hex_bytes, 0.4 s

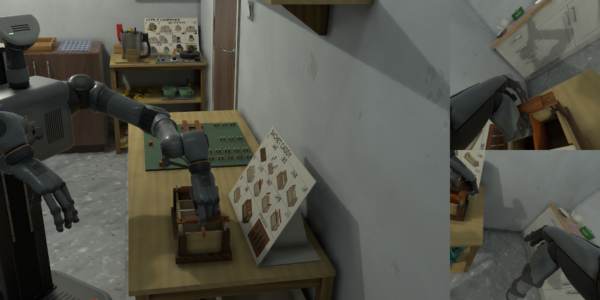R -386 606 996, 0 100 0, 87 0 -49, 96, tips 17 -13 122, 29 106 123, 6 107 125, -18 107 121. L -49 749 1201, 1 100 -1, -37 1 93, 9, tips 17 -28 107, 25 -63 109, 6 -45 64, -13 -42 57. Base. Camera 879, 1 40 92, 100 -2 0

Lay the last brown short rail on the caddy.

8008008008008008000008008008008008008008008008008008008007EF804886828814806FFF800800800800800800800800800800800800800800800
